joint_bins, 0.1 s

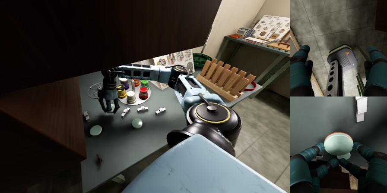R joints 70 53 -67 104 -87 84 50, 473 -159 83, 1 34 -94, -100 3 0, 51, tips 19 -33 131, 19 34 131, -19 8 126, -19 -8 125. L joints 88 133 -78 130 -82 97 -33, 203 499 132, 0 0 -100, 87 -50 0, 112, tips 19 66 131, 19 -66 131, -19 -66 131, -19 66 131. Torso joints 593. Base. Head -47 46. Camera 106 -58 514, 47 -51 -72, -73 -68 0

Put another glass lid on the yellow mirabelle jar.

130 130 130 119 128 129 132 83 128 128 128 128 128 128 128 128 128 128 128 128 128 128 128 128 128 128 128 255 128 128 128 128 128 128 128 128 128 128 128 128 128 128 128 128 128 128
